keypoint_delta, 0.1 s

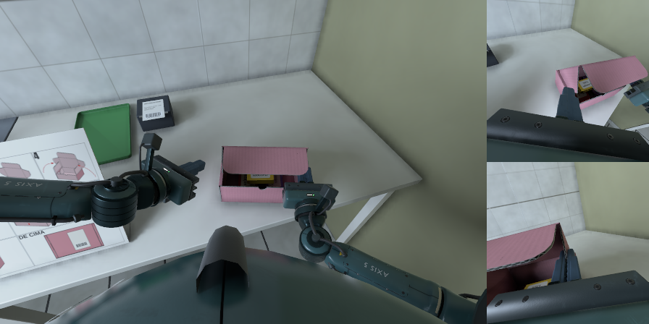R 156 452 382, 5 -5 100, 100 2 -5, 2. L -104 407 339, 46 47 75, 84 3 -54, 0. Base. Head -4 49. Camera 1397, 0 76 65, 100 0 0

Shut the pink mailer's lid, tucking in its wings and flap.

R500500500505502500496502500 L499460515511532462514532467 B500500500 E500499
